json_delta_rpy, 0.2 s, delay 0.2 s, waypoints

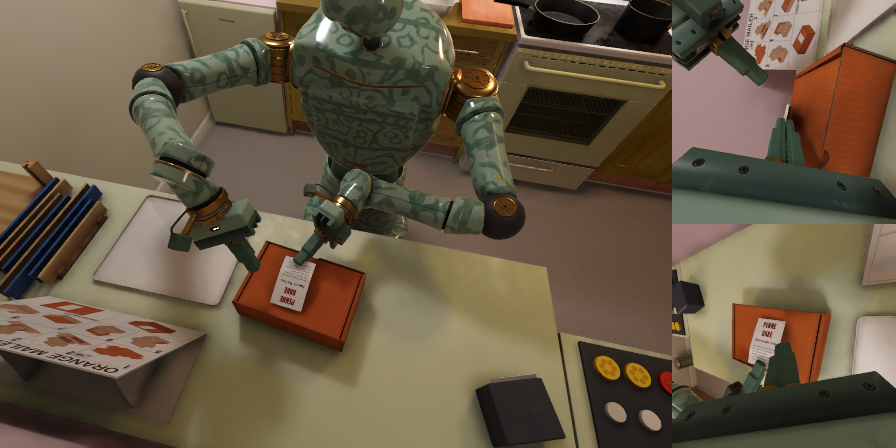R 682 -89 148, 19 48 -85, 29 -86 -42, 0. L 625 -17 106, 93 -35 -15, -14 5 -99, 0. Base. Camera 929 125 711, -56 -13 -82, -28 96 4

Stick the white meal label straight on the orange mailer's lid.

{"right": {"position": {"x": 17.4, "y": 46.9, "z": -10.0}, "rotation": {"roll": -2.7, "pitch": 5.7, "yaw": -10.6}}, "left": {"position": {"x": -6.3, "y": 0.2, "z": -14.0}, "rotation": {"roll": 0.0, "pitch": -0.1, "yaw": 0.5}}, "base": {"forward": -0.1, "left": -0.1, "turn_left": 0.0}}
